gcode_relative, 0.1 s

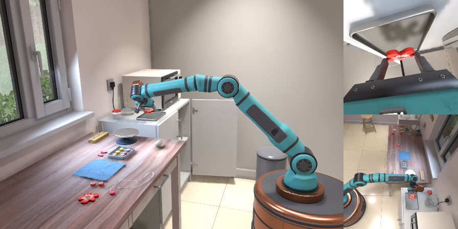R 686 -743 113, -54 -54 -65, 71 -71 0, 71. Camera 1383 1061 595, -42 -87 -26, -90 44 -3

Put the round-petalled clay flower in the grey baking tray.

G91 G1 X0.0 Y0.0 Z-2.0 A0.0 B0.0 C0.0 S67.7
